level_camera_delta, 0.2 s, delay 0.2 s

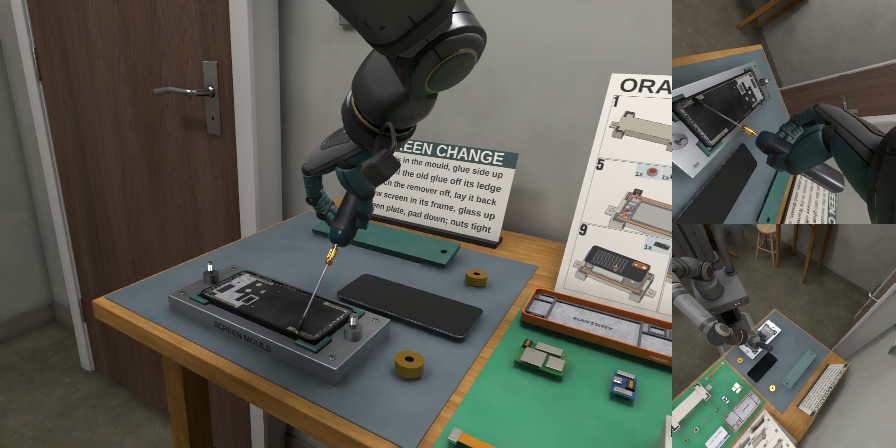R 14 167 478, 23 91 34, -83 0 56, 21, tips 12 22 104, 19 55 105, 6 55 106. Base. Camera 286, 1 34 94, 100 -2 0

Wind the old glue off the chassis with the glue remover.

R503500497500500500485t502517495i499492498m499492497 B500500500
